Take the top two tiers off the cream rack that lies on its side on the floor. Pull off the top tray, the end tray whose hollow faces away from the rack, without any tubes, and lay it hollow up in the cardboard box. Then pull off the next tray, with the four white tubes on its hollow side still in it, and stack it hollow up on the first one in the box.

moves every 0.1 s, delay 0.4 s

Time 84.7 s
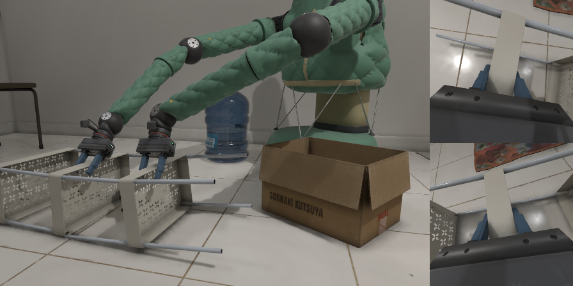C510 R392568497475565428406501534046e476458614 L452568475486582444406506533046e567462474

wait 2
R503499501 L499494500499500499500
R503500501 L501490500499500498500
R502501502 L503488499499500497500
R501501502 L504488498499500497500
R499501503 L505488497499500497500
R498502504 L507490497498500497500
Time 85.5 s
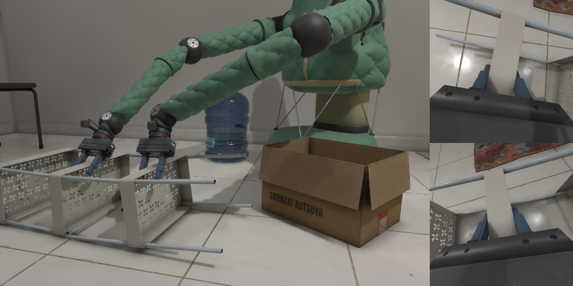C510 R392568497475565428406501534046e476459614 L452567475487582444406508533046e566462474

hold
R495503505500500502500 L505494498499500498500
R495503505
hold
hold
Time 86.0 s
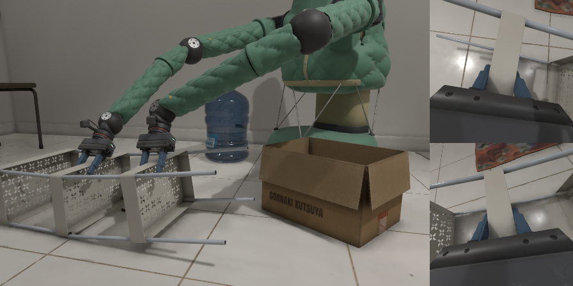C510 R393568496477565428406503533046e476459614 L454564475490581443406511533046e566460473

R495503506 L506493498
R494503506 L508491498
R494503506 L511490498499499499500
L513492497
L513493497500499500500
R491504508 L514494497500498500500
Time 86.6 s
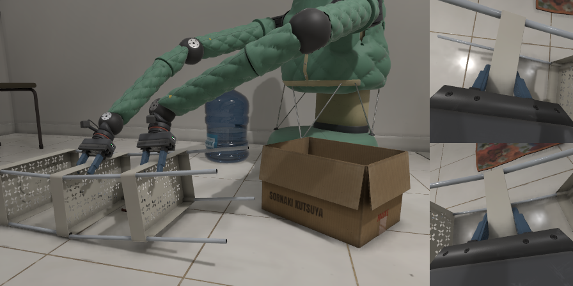C510 R394568496477565428406503533046e476459614 L454563475491581443406512532046e566460473

L515494497
R490504508 L515495496500498500500
hold
hold
hold
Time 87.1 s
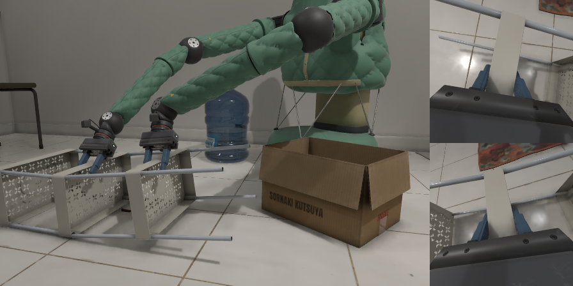C510 R395567495478565427405503531046e476458614 L457562476493581442405512529046e568459472

L502497500
L502498500
R500498503 L500503499501504499500
R502495502 L497508499502503501500
L495509499502502501500e496509506
L494507500500501501500e492509509
